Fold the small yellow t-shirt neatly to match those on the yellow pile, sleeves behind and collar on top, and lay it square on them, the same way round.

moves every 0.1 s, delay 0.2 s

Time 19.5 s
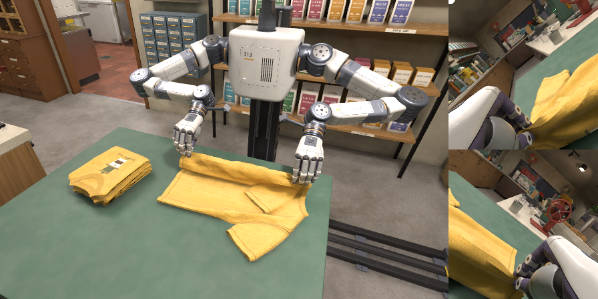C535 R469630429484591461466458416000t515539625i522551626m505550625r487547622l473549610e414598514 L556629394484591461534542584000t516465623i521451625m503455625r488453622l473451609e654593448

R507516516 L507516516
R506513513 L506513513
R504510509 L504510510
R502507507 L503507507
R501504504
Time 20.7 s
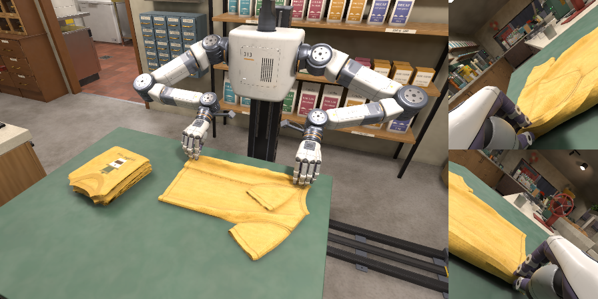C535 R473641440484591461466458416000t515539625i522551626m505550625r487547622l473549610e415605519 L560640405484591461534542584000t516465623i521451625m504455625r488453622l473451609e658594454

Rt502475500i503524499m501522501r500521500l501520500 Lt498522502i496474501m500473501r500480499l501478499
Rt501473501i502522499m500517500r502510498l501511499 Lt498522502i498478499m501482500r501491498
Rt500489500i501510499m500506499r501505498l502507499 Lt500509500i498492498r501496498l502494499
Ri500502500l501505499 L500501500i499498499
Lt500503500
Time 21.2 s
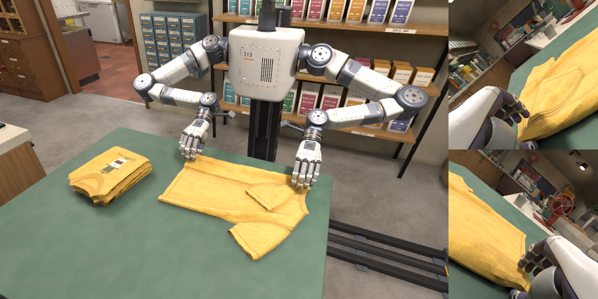C535 R473640440484591461466458416040t515520624i521575625m504574625r487574623l472575610e415605519 L560640405484591461534542584040t515480625i522425626m504425626r487426622l472424610e658594454

Rt499497500 Lt500503500
Rt499497501i500499500 Lt500504500
R500500500 L500501500
L500500501
R501499501 L501499501t500504500
R501498501t499496500 L501499501t500504500
R501498501 L500498501
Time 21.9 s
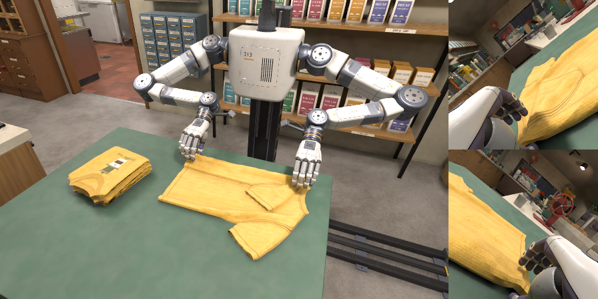C535 R473640440484591461466458416044t515518624i521577625m504577625r487577622l473579609e415605519 L560640405484591461534542584045t515483624i521423625m505423625r487423621l473421610e658594454

R500498501t500499500 L500497501
R500497502t500502500e500495498 L500497501t500499500
R501496502 L501496502t500498500
R501495502 L501496503t500497500
R501494503 L501494503
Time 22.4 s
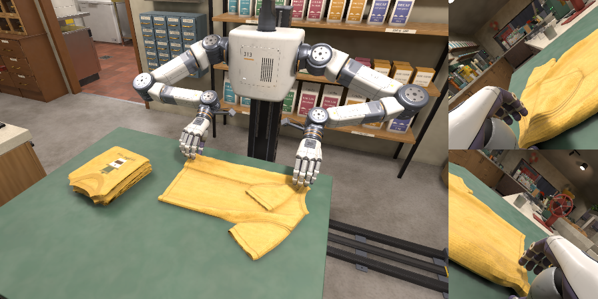C535 R474639441484591461466458416047t515515625i521577625m504577625r487577622l473579609e415605519 L560639406484591461534542584048t515486624i521423625m505423625r487423621l473421610e659593454

R501492504 L501492504
R502489504 L502489504
R502485503501500500500 L502485503501500500500
R501482502502500499500 L501482502502500500500
R499479499503500499500 L499479499503500499500
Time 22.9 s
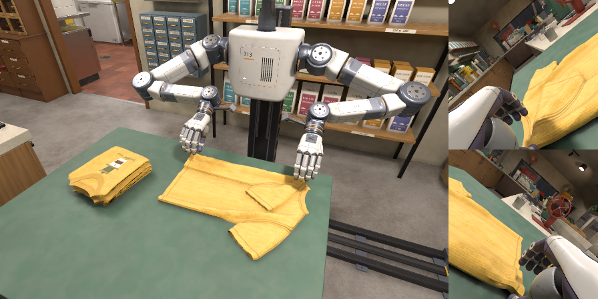C535 R474634443484591461466458416046t515516625i521577625m504577625r487577622l473579609e414603518 L561634408484591461534542584045t515483624i521423625m505423625r487423621l473421610e660591454

R498477496504500499500 L498476495504500498500
R497474491505500498500e498481488 L496474491505500497500
R495474487506500497500 L495475487506500497500
R493475483507500497500 L493476483507500498500
R492478481507500497500 L492478481507500498500e486495483
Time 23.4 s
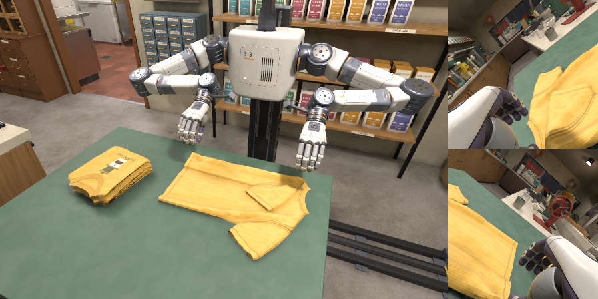C535 R474622441487594467465465413046t515516625i521577625m504577625r487577622l473579609e414597514 L560622406487594467535535587045t515483624i521423625m505423625r487423621l473421610e659587452

R492483480506500498500 L492483481505500498500e486496484
R492488481504500498500 L493488482504500498500
R495493489502500499500 L495493489
L498497496501500499500
R500500500
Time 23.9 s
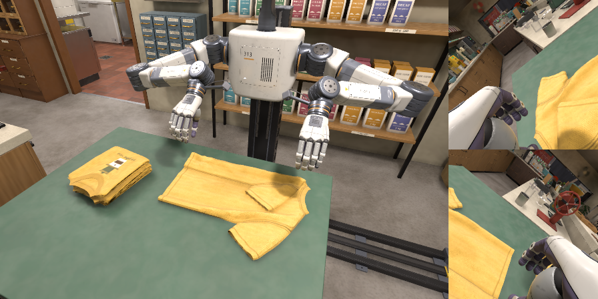C535 R470613431491597477464476410046t515516625i521577625m504577625r487577622l473579609e414589509 L557613397490597477536525590045t515483624i521423625m505423625r487423621l473421610e653586444

hold
R500500499t500505500i500495500m500496500r500495500l500495500 L499501499t500496500i500505500m499505500r500504500l500503500
R498500496 L497501495t501490499m500503499l500504500
R497500493501500500500t500505500i500495500m500496500r500495500 L493500490501500500500t500496500i500504500m500504500l500503500
R495501488502500499500t500501500i500499500r500497500l500497500 L488500485t501488498i500506499m500503499l500502500
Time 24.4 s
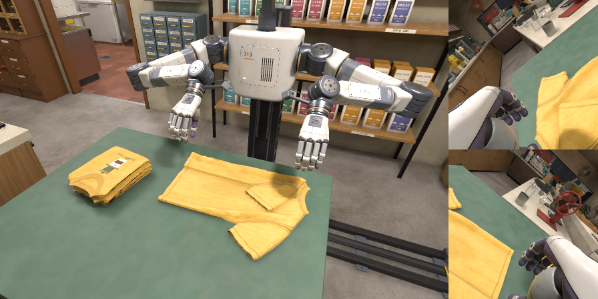C535 R470613431491597478464476410042t515518625i521575625m504575625r487575622l472577609e414589508 L556613396491597478536524590041t515482624i521425625m504425625r487425621l473422610e651586443

R493501484502500499500t501511498i500495499m500498500 L485501479502500499500t502477493i500513497m500508498
R492501480502500499500t500503500i500498500m500497501l500498500 L482502474503500499500t500496500i500503500m500501500
R491501477503500499500t501514497i500493499m500497500 L479502471503500499500t499510502i500495501m500498501
R490503476503500498500t500498500i500501500m500501500 L477502469503500499500
R490503475503500498500t500497501m500499500e504496491 L477503469503500498500e470502482
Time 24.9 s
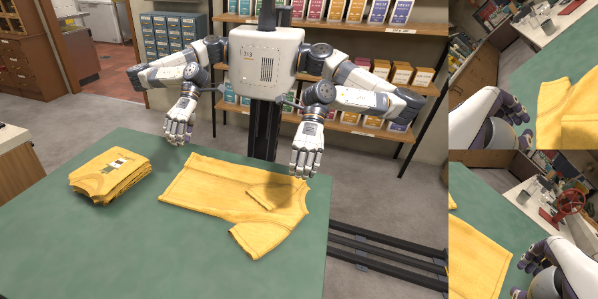C535 R466614423492598481464480409029t515526624i521569625m504571625r487571622l472573609e415589506 L549614386492598482537520591016t516464621i521435624m504431624r487427621l473425610e643589437

R490504476503500499500m500500501 L477504470503500498500e471500484
R491504477503500499500i500501501m500499500 L479505471503500499500e471500486
R492505478503500498500t500499500 L480505472503500499500
R491505479503500499500 L481505473503499499500
R492506481503500499500 L481506475503499499500
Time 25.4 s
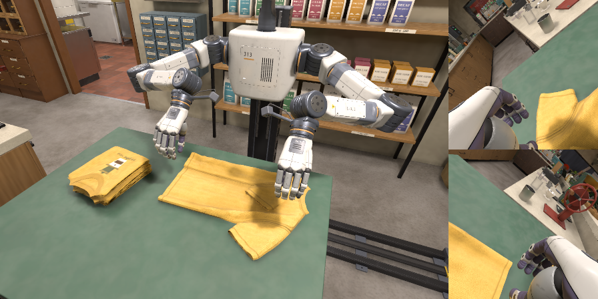C535 R462616410495599488463487408031t515524625i521570625m504570626r487571622l472573609e418587501 L537616370495599488537513592036t515479624i521428625m504428625r487427621l473425610e627590427

R492507482503500499500 L482507476503500499500
R493507482503500498500 L483507477503500498500
R493508482503500498500 L484508478503500498500
R494510483503500499500 L485510479502500499500
R494513484503500499500 L485513479502500499500
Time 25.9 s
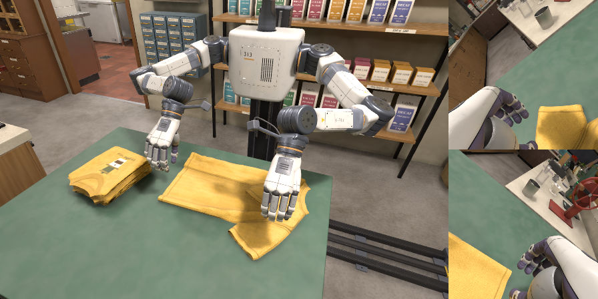C535 R458619400498600494463494407031t515524624i521570626m504570625r487571622l472573609e422588495 L528619357498600495537505593036t515479624i521428625m504428625r487427621l473425610e611590422

R494517484502500499500 L485517480502500499500
R493521484502500499500 L485521480502500499500
R494524485502500499500e509505491 L486523482502500499500
R495524487502500499500e508503492 L488524484502500499500
R496522490502500499500e508505493 L491522488502500499500
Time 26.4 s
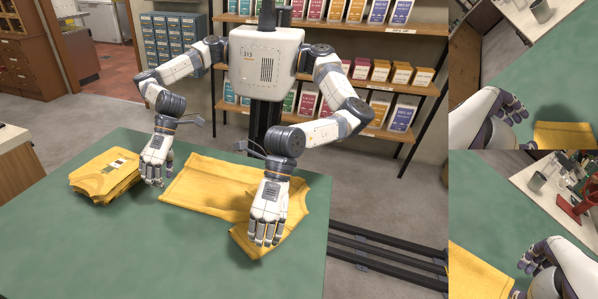C535 R454628392500600500463500407031t515524624i521570626m504570625r487571622l472573609e426590490 L520628346500600500537500593036t515479624i521428625m504428625r487427621l473425610e596590420

R497519493502500499500 L494520491502500499500
R499516497 L497516495
R500514499 L499514499
R500512500 L501512500
R500510500 L500510500
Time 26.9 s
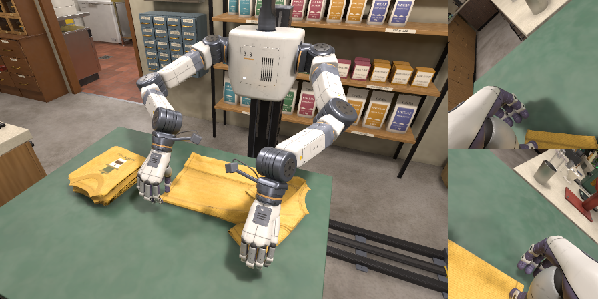C535 R453639388501600503463503407031t515524624i521570626m504570625r487571622l472573609e430593487 L517638341501600503537496593036t515479624i521428625m504428625r487427621l473425610e584591421

R500508500 L500508500
R500506500 L500506500
R500504500 L500504500
R500503500501500500500 L500503500
hold
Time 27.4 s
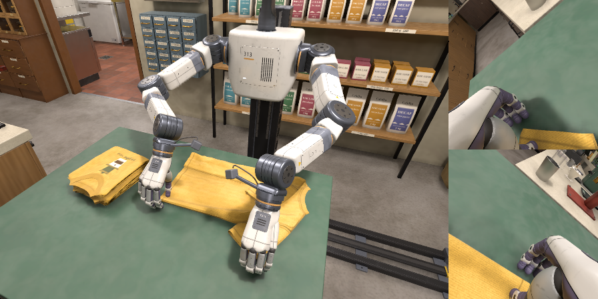C535 R453643388501600503463503407031t515524624i521570626m504570625r487571622l472573609e431595487 L517643341501600503537497593036t515479624i521428625m504428625r487427621l473425610e583594422

R500502500 L500503500
hold
Ri500500499
Rt500505500i500494500m500495500r500495500l500495500 Lt500495500i500504500m500505500r500504500l500504500
R501501501 L501502501
R501501502t500505500i500495500m500495500r500495500l500495500 L501501503m500505500r500504500
R501501503t500505500i500494500m500495500r500495500l500495500 L502501503t500496500i500504500m500505500r500504500l500505500
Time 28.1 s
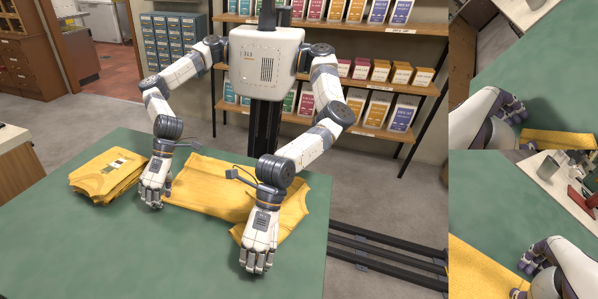C535 R453643388501600503463503407027t515526624i521568626m504568625r487568622l472570609e431595487 L517643341501600503537497593033t515477624i521429625m504430625r487429621l473427610e583594422

R501501504t500504500i500494500m500495500r500495500l500495500 L502501503t500497500i500504500m500505500r500504500
R501501503t500504500i500494500m500495500r500495500l500495500 L501501503t500497500i500504500m500505500r500504500l500505500
R501501503t500504500i500493500m500495500r500495500l500495500 L501501503t500497500i500504500m500505500r500504500l500505500
R501501503t500504500i500493500m500495500r500495500l500494500 L502501503t500497500i500504500m500505500r500504500l500506500
R501501503t500504500i500493500m500495500r500495500l500494500 L502501503t500497500i500504500m500505500r500504500l500506500
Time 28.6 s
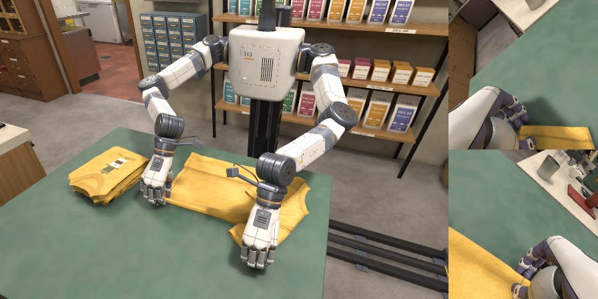C535 R454643390501600503463504407012t515533624i521559626m504560625r487561622l472563609e430596488 L517643343501600503537497593020t515471624i521435625m504437625r487435621l473433610e585595422

R501501503t500505500i500492499m500495500r500495500l500494500 L501501503t500497500i500505500m500505500r500504500l500506500
R501501503t499505500i500492498m500495500r500495500l500494500 L501501503t500497500i500505500m500505500r500504500l500506500
R501501502t499504500m500495500r500495500l501494500 L501501503t500497500i500505500m500505500r500504500l500506500e505498499
Rt499506499m500494499r500494500l501494500 L501501503t500497500i500505500m500505500r500504500l500506500
Rt500502499i500498499m500493499r500494500 Lt500497501i500505500m500505500r500504500l500506500
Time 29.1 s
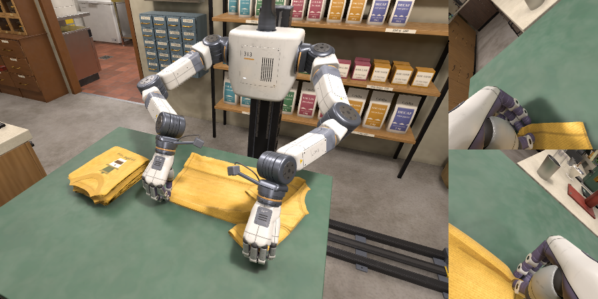C535 R454643391501600503463504407000t516537625i521552626m504553626r487553622l472554609e429596489 L518643344501600503537497593008t515466624i521441625m504445625r487441621l472443610e588595422

Rt501519493i499489496m501494497 L500501501t500497501i500505500m500505500r500504500l500506499
Rt504535483i497480491m501491494 Lt500496501i500506500m500505500r500505500
Rt506546473i496473487m502488492 Lt500494499i500506499r500505500
R500501500 Lt500493500i500506499r500505500
Lt500492499r500505500
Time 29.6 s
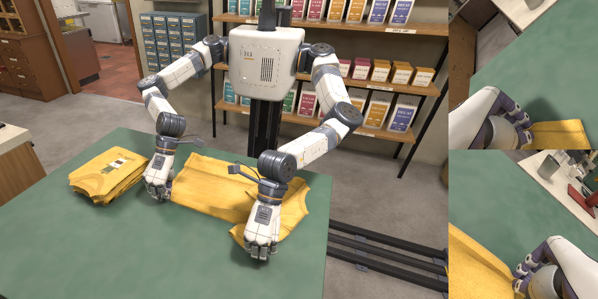C535 R454643392501600504463504407000t516538625i523551626m503551626r487547622l473549609e429596489 L518643345501600503537497593000t515463625i521448626m504450627r487447621l472451609e589595421

Rt506544474i496472486 Lt502480493i499510496m501507496
Rm503490495 Lt504464482i498519491m501512493
Rt506544473i496472485 Lt507453471i497526487m501515491
Ri496471485
hold
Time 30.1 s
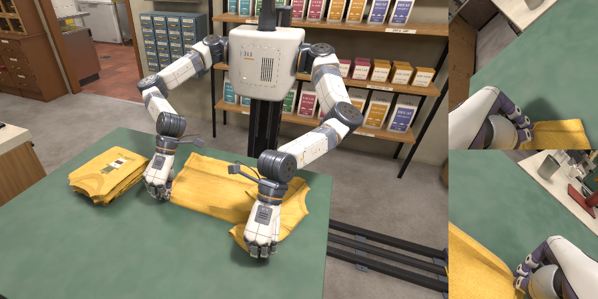C535 R454643392501600504463504407000t516541625i522553626m502548624r487547622l473549609e429596489 L518643345501600503537497593000t515461626i521451625m505451627r487453621l472451609e589595421

L500501500
R500500500499500501500 L501498501
R501498500498500501500 L501494502499500501500
R501496502497500501500m503490494 L502488504497500502500
R501493503496500501500 L503483506496500502500
R501491504495500502500 L504479509496500502500
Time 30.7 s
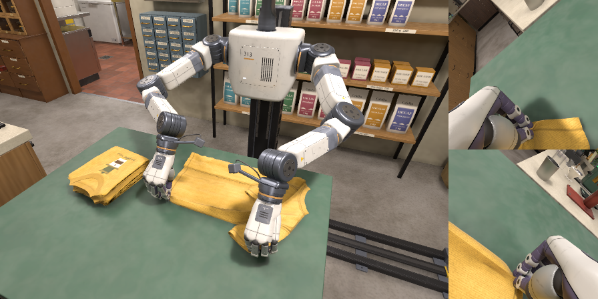C535 R454643392501600502463502407000t516542624i522553627m502547624r487547622l473549609e429596490 L519642346501600503537497593000t516460625i521449626m505451627r487453621l472451609e591595421

R502490504494500502500 L504478512496500502500
R502491505494500502500 L506478514495500502500
R502492506494500502500 L507479515495500502500
R502492506495500503500 L508480517495500502500
R503492506495500503500 L507482519496500502500
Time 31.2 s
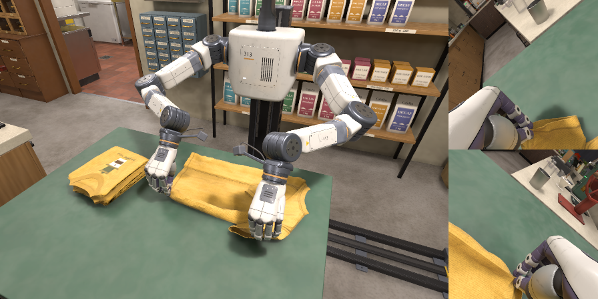C535 R455638393498600493463493407000t516542624i522553627m502547624r487547622l473549609e426596493 L521631351497600494537506593000t516460625i521449626m505451627r487453621l472451609e601594421

R503493507494500502500e494498507 L508483520496500501500e521495502
R503494507494500502500 L508485520496500501500
R502495507495500502500 L508487520496500502500
R502496506496500502500 L508490518497500502500
R502498505497500501500 L506494513498500501500i497526486
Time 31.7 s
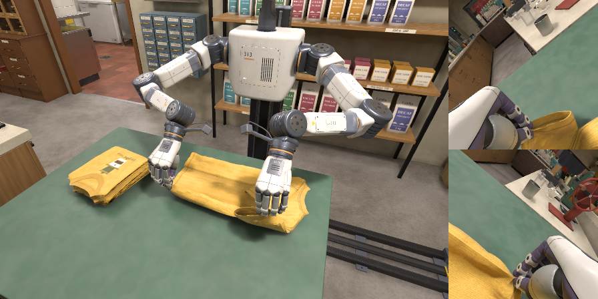C535 R456634396493598482464481409000t516542624i522553627m502547624r487547622l473549609e423596497 L525622360495599486537515592000t516460625i521449626m505451627r487453621l472451609e612592423

R502499503 L504496509498500501500
R500499501499500500500 L501498505
R500499500
Lt506457473
hold
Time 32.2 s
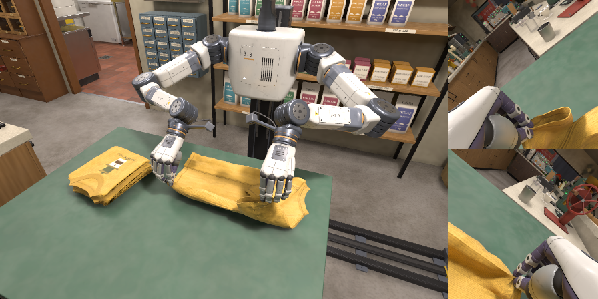C535 R457633398491597478464476410000t516542624i522553627m502547624r487547622l473549609e421597500 L527618367492598481536521591000t516458625i522449626m505451626r487453621l472451609e618593425

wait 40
R500499501499501501500 L502498503
R501498502 L503496507499500500500
R502498504498500501500 L504494510498500500500
R502497505497500501500 L505493513497500501500
R502497506496500501500 L507492517497500502500
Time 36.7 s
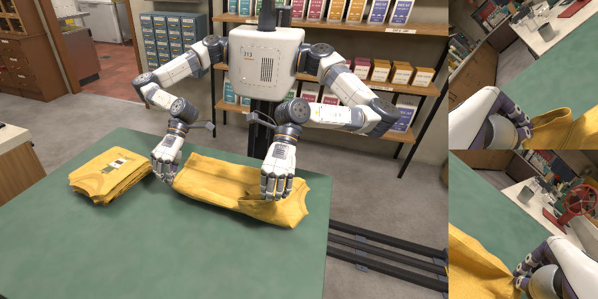C535 R457633399490597477464475410000t516542624i522553627m502547624r487547622l473549609e421597500 L528617368492598481536521591000t516458625i522449626m505451626r487453621l472451609e619593425

R503496507495500502500 L509492520497500502500
R503497508495500502500 L510493523496500501500
R503498509495500502500 L510495525495500501500m501515491e518499507
R503499508495500503500 L510498525495500502500e516498507
R504500508494500503500 L510501524496500502500
